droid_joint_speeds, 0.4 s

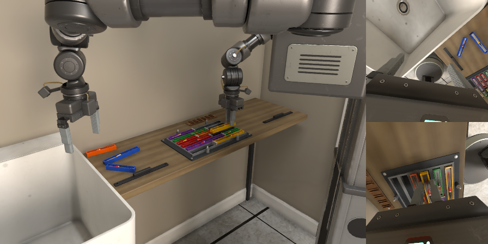R joints 35 69 -76 106 -55 -26 60, 317 -454 44, 1 2 -100, -83 56 0, 17. L joints 92 15 -112 71 -70 9 147, 608 177 225, 0 0 -100, 0 -100 0, 110. Torso joints 844. Base. Camera 99 782 597, 31 -86 -41, -94 -33 -2

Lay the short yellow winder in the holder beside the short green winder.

[-0.02, 0.00, 0.00, -0.01, 0.03, 0.00, -0.03, 0.91, 0.00, 0.00, 0.00, 0.00, 0.00, 0.00, 0.00, 0.00, 0.000, 0.000, 0.000, 0.000]
